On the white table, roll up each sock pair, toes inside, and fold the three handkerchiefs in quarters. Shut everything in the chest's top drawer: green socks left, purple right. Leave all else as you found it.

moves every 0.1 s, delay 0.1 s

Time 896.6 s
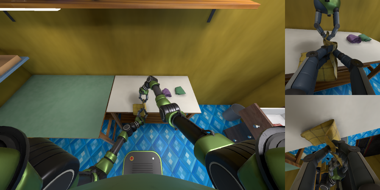C554 R502697378500593464598493479000t500494646i512505648m488505647e540625312 L502698354524515596597493476000t500509646i512498647m488496648e441653233 E500554

R480506500503511496500 L480507498498493483500
R480507500503511496500 L480508498498493483500
R481508500503511495500 L480509498498494483500
R481508500503511496500 L481509497498494484500
R484507501503509496500 L485507497499495487500
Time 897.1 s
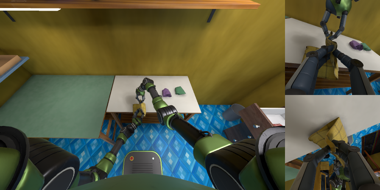C554 R494700378500595467593487464000t500494646i512505648m488505647e537627309 L494701354519512597594470485000t500508646i512498647m488496648e442653234 E500554

R488505500503507498500 L489506498499496490500
R493503500502504498500 L494503498
hold
hold
hold
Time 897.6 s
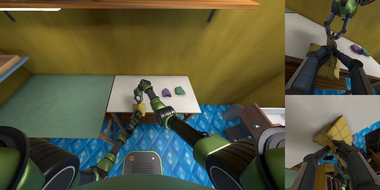C554 R491702378501595469590486458000t500494646i512505648m488505647e535627308 L490703354516512598592461489000t500508646i512497647m488496648e443653234 E500554

hold
R499500500501501500500 L500501497500500498500
R497501501501502499500 L499503497500500497500
R494504501502504498500 L496506497499500494500
R492506501503505497500 L494508497499499493500
R490508501504506496500 L493510497499499491500
